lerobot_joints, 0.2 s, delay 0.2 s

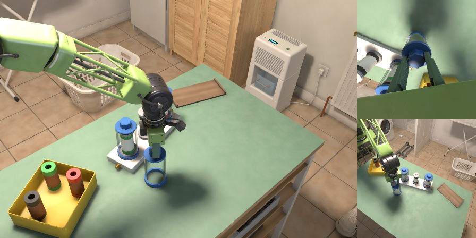R joints 14 44 85 0 52 -168, 932 -226 149, 0 0 -100, -44 -90 0, 37. Torso joints 658. Base. Camera 520 -896 1054, 43 58 -69, 82 -58 3
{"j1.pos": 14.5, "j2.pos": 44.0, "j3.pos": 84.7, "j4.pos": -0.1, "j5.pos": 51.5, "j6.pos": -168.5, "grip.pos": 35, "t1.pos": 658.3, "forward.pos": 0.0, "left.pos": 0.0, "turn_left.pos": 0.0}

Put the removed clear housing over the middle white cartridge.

{"j1.pos": 14.4, "j2.pos": 39.9, "j3.pos": 79.8, "j4.pos": -0.1, "j5.pos": 60.4, "j6.pos": -169.3, "grip.pos": 26, "t1.pos": 658.5, "forward.pos": 0.1, "left.pos": 0.0, "turn_left.pos": 0.0}
